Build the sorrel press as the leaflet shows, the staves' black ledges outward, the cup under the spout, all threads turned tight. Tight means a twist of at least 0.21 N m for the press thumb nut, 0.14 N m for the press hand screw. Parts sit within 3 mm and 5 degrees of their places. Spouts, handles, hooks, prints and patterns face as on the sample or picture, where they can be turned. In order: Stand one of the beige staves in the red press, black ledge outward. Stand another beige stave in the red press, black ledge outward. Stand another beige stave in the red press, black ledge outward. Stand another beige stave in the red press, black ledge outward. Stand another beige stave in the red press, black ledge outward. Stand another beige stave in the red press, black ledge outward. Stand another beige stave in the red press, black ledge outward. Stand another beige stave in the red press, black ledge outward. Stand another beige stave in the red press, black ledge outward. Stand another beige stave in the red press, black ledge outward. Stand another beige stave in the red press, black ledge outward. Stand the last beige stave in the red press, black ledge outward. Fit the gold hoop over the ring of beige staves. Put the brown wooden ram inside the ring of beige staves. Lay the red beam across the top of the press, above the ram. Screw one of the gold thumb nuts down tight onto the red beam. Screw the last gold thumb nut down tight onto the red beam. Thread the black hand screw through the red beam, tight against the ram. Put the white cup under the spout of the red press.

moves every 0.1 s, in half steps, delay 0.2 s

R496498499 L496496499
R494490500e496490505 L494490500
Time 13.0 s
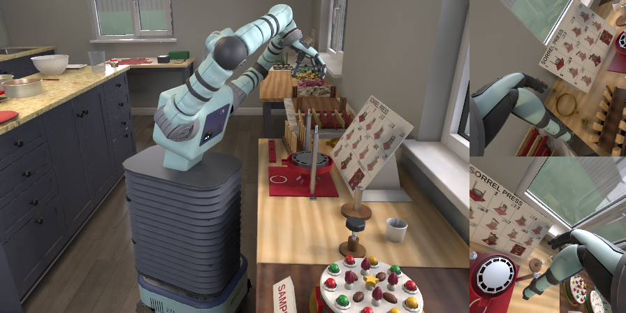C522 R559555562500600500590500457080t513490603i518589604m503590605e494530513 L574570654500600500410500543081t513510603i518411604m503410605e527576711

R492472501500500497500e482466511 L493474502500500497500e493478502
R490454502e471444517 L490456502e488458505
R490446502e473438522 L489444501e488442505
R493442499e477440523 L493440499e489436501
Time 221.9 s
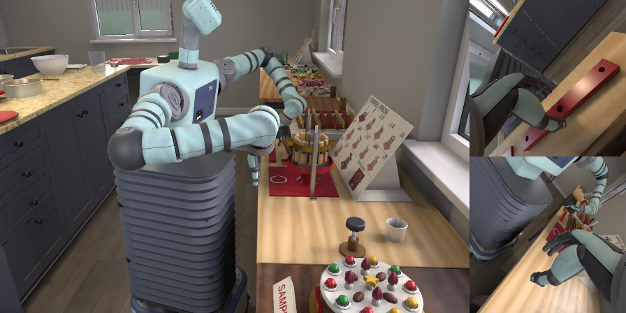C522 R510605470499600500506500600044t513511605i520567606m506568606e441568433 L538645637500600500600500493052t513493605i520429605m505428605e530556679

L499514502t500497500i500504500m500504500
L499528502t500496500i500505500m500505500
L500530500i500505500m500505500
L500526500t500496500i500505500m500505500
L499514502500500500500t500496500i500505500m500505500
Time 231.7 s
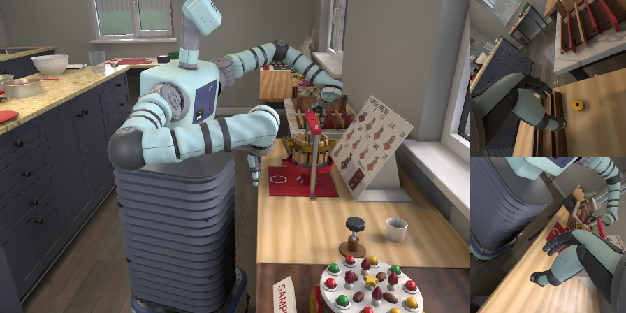C522 R510605470500600500506500600044t513511605i520567606m506568606e441568433 L590630656499600500549500413051t513492605i520429605m506430605e544548662

L500548506
L497530500
L497512500
hold
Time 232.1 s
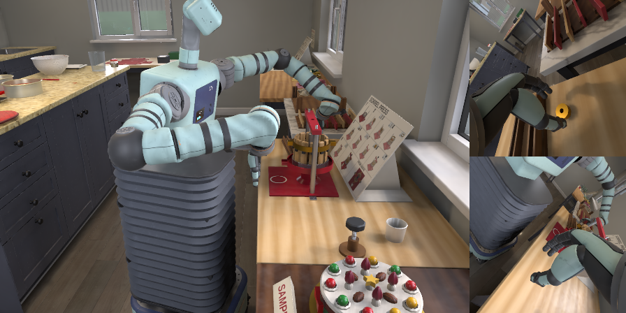C522 R510605470499600500506500600044t513511605i520567606m506568606e441568433 L591645661499600500544501410051t513492605i520429605m506430605e547556661

hold
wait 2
L498498499
L500496497
hold
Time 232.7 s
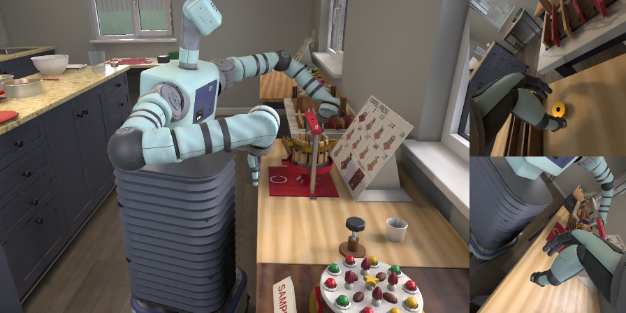C522 R510605470499600500506500600044t513511605i520567606m506568606e441568433 L591646661500600500544500410051t513492605i520429605m506430605e547557660

hold
hold
L497510500t499496500i500505500m500505500
L496522499
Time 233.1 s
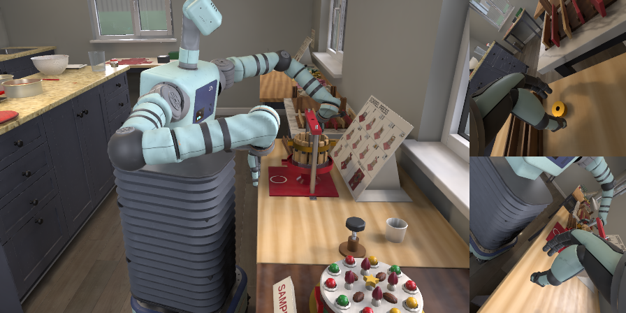C522 R510605470499600500506500600044t513511605i520567606m506568606e441568433 L592646661500600500544500410051t513492605i520429605m506430605e547557660

L497522500498502499500i500505500m500505500
L497516500t500497500i500505500m500505500
L497508500t500496500i500505500m500505500
L497500500500500500500i500506500m500505500
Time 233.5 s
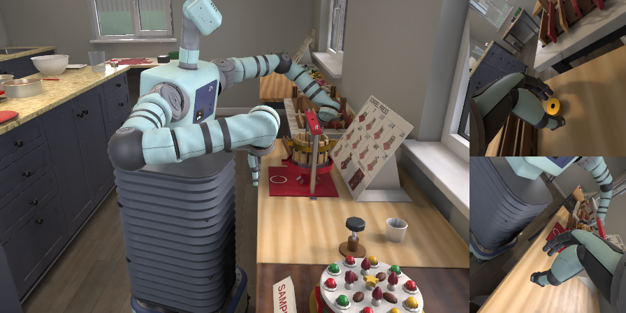C522 R510605470499600500506500600044t513511605i520567606m506568606e441568433 L591651661500600500544500410042t512489605i520434605m506435605e548560660

Lt500495500i500506500m500505500
Lt500495500i500506500m500505500
Lt500494500i500506500m500505500
Lt500494500i500506500m500505500
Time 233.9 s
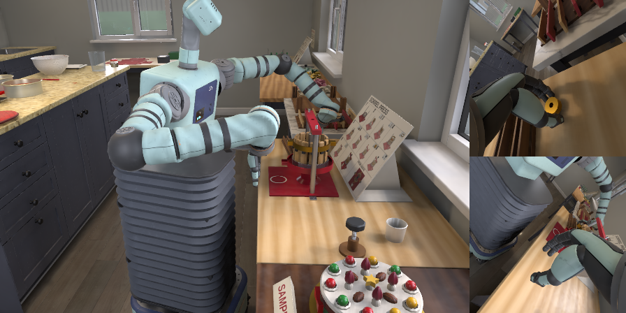C522 R510605470499600500506500600044t513511605i520567606m506568606e441568433 L591652661500600500544500410031t513485605i520441606m506441605e548561659

Lt500493500i500506500m500505500
Lt500499500i499501500m500503500
Lt501492498i499504499m500502499
Lt501487497i498506498m499504498
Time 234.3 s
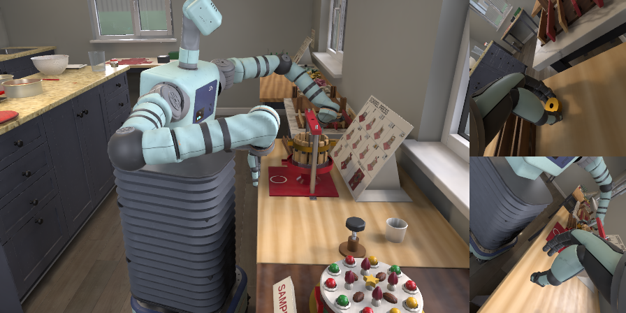C522 R510605470499600500506500600044t513511605i520567606m506568606e441568433 L591652661500600500544500410023t512481606i521446606m506446606e548561659

Lt502483495i499508497m499506497
L499494502
L499480502t502484495i499510497m500507497
L498460499t502484496
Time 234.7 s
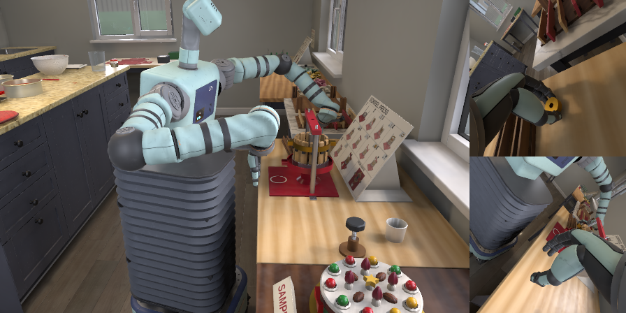C522 R510605470499600500506500600044t513511605i520567606m506568606e441568433 L591652661500600500544500410021t512479605i520446606m505446605e548561659

L495432490
L490410481
L485400463
L479396445
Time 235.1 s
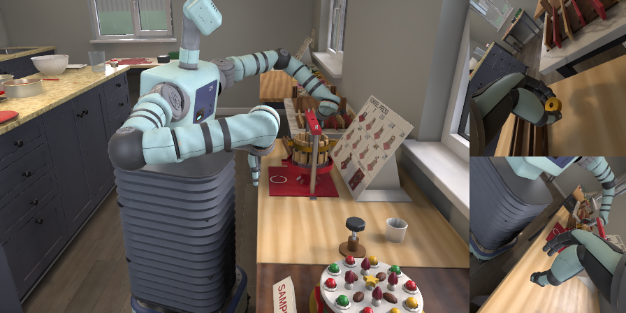C522 R510605470499600500506500600044t513511605i520567606m506568606e441568433 L591641659500600500544500410021t512479605i521446606m505446605e546555661

L476402431
L474408421
L470414415
L469418411
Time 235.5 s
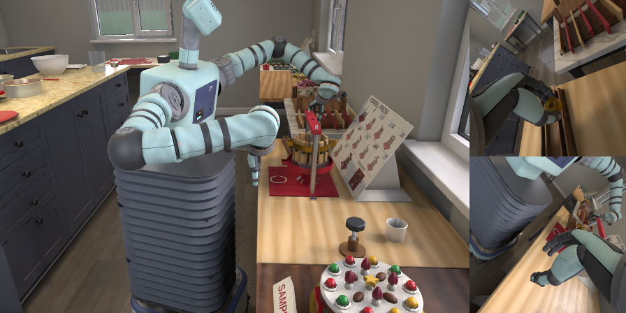C522 R510605470499600500506500600044t513511605i520567606m506568606e441568433 L587620647501600500544499410021t512479605i521446606m505446605e543543662

L467422407
L467426404
L465432403
L465436400
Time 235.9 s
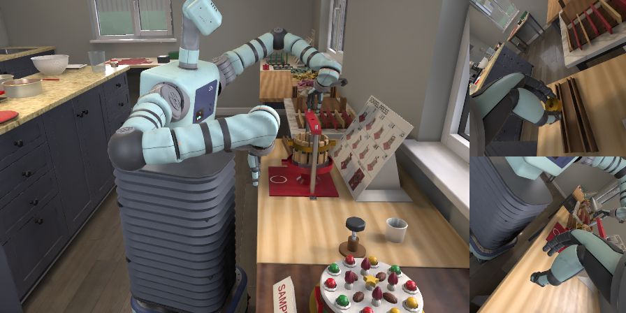C522 R510605470499600500506500600044t513511605i520567606m506568606e441568433 L580603627501600500544499410021t512479605i521446606m505446605e543534657

L464438399
L465442400
L466454409
L471464418
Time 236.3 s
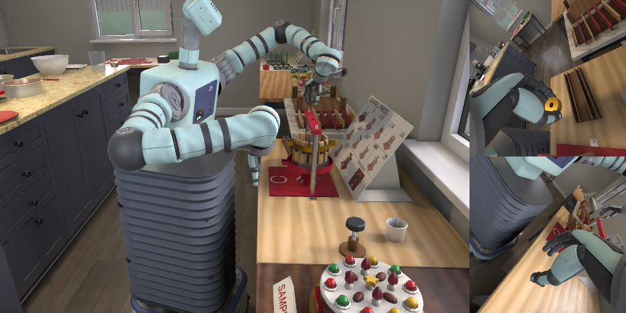C522 R510605470499600500506500600044t513511605i520567606m506568606e441568433 L573589605501600500544500410021t512479605i521446606m505446605e545526645

L476478436
L481492454
L490506475
L495516493
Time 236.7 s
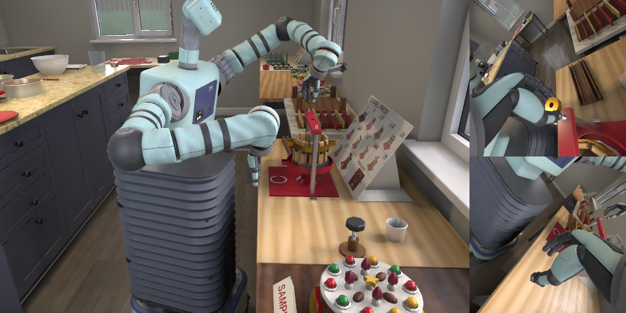C522 R510605470499600500506500600044t513511605i520567606m506568606e441568433 L567583589501600500544500410021t512479605i521446606m505446605e547523632

hold
L499502504
hold
hold
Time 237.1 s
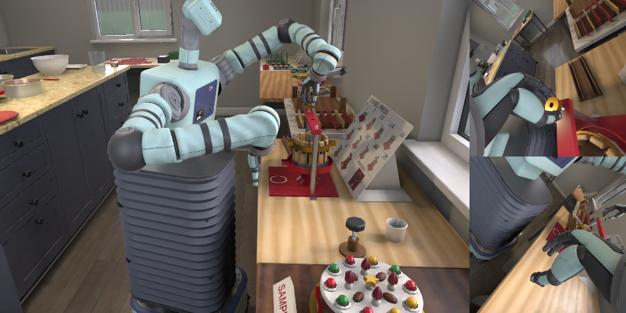C522 R510605470499600500506500600044t513511605i520567606m506568606e441568433 L567586587500600500544500410021t512479605i521446606m505446605e549525629

hold
hold
L499498504
hold
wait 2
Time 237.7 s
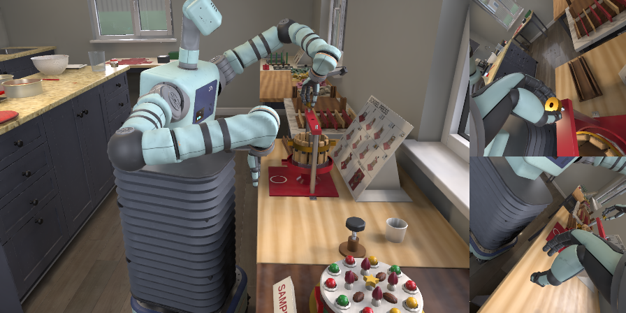C522 R510605470500600500506500600044t513511605i520567606m506568606e441568433 L567586587500600500544500410021t512479605i521446606m505446605e549525630

L497500503
L496504505
L496506505
L499508504
L500508503i497511497m500506498
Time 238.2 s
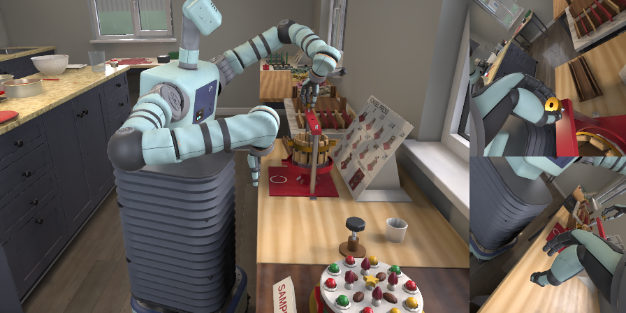C522 R510605470500600500506500600044t513511605i520567606m506568606e441568433 L566587587500600500544500410021t512479605i521446606m505446605e549525630

L499508502
L499508502
L497506503
L497504503
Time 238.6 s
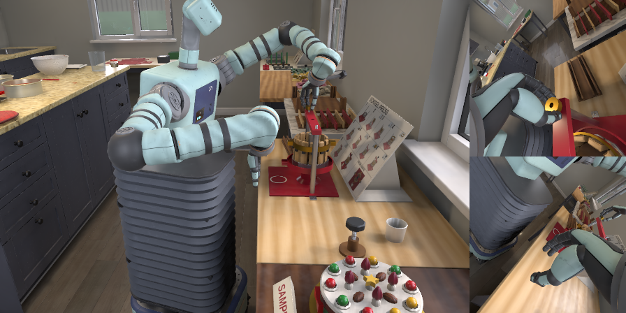C522 R510605470500600500506500600044t513511605i520567606m506568606e441568433 L567589587500600500544500410021t512479605i520446606m505446605e550527630

hold
L499496502
hold
hold
hold
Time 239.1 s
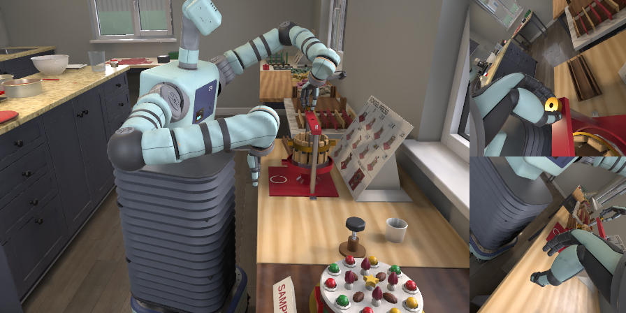C522 R510605470500600500506500600044t513511605i520567606m506568606e441568433 L567590587500600500544500410021t512480605i520446606m505447605e550527630

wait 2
L498500506t501491498i499506498m500503499
L496500507t500499500i500501500m500501500
L495498512t500501500i500499500m500499500
L491498516i500497500m500498500
L480500514t500500499i500497500m500496500
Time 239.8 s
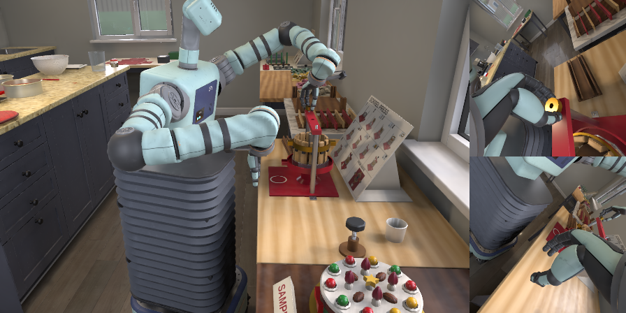C522 R510605470500600500506500600044t513511605i520567606m506568606e441568433 L566590588500600500544500410022t512481605i520447606m505447605e550527631

L470500510t500498499i500496500m500496500
L469498518t500500499i500490500m500491500
L475498529t500502499i500488499m500489500
L488498535
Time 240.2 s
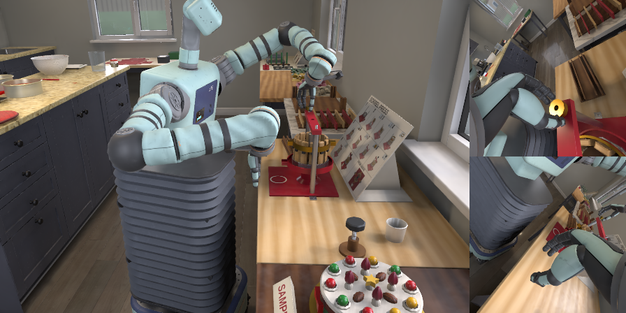C522 R510605470499600500506500600044t513511605i520567606m506568606e441568433 L563590589500600500544500410034t512490605i520444606m505444605e549527634

L502498534t502498500i500496500m500495500
L517498529t505495500i500499500
L527498521t508495501
L533498508t513497501
